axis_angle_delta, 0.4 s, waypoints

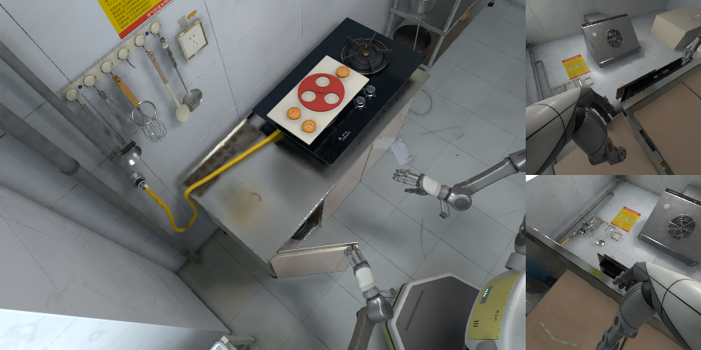R 513 -370 488, 82 7 -57, 57 5 82, 104, tips 9 -10 133, 25 112 135, 6 113 135, -11 113 131. L 562 7 473, 72 -49 -50, -41 28 -87, 54, tips 13 -15 134, 26 -86 135, 6 -86 134, -11 -77 130. Base. Camera 573 388 1953, 31 -31 -90, -85 -52 -11

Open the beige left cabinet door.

right position: 0.1 0.0 -0.1; rotation: -0.23 0.91 -0.36 0.1; thumb: 0.0 0.0 0.0; index: 0.0 0.0 0.0; middle: 0.0 0.0 0.0; ring: 0.0 0.0 0.0
left position: -5.7 -2.9 1.2; rotation: 0.21 0.43 0.88 10.4; gripper: 4.0; thumb: 0.0 0.0 0.0; index: -0.3 1.5 -0.1; middle: 0.0 1.5 -0.3; ring: 0.0 -1.0 0.2
base: 0.0 0.0 0.0
